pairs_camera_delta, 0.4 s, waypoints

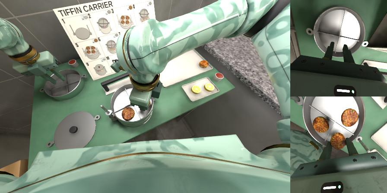R 0 18 352, 1 46 89, 28 -85 44, 44. L -405 -79 449, 0 46 89, 90 -39 20, 29. Base. Camera 436, 0 -46 -89

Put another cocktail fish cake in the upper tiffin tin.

R: position x=-1 y=+14 z=+27 rotation rx=+0.0 ry=-0.1 rz=+0.0 grip=-2 | L: position x=+0 y=+0 z=+0 | base forward=+0 left=+0 turn_left=+0.0
